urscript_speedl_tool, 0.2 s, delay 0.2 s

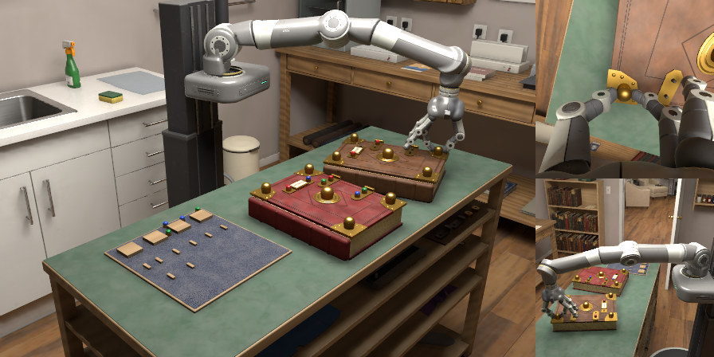R 568 656 1687, -4 100 1, -95 -4 30, 20, tips 0 -24 175, 30 101 174, 0 20 177, -30 99 174. Base. Camera 1616, 0 42 91, 100 0 0

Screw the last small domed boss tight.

speedl(in_tool([0.000, 0.000, 0.000, 0.00, -0.03, 0.86]), a=5)
rq_move(246)
set_thumb([0.000, 0.000, 0.000])
set_index([0.000, -0.016, 0.003])
set_middle([0.000, 0.000, 0.000])
set_ring([0.000, 0.000, 0.000])
set_base([0.000, 0.000, 0.00])
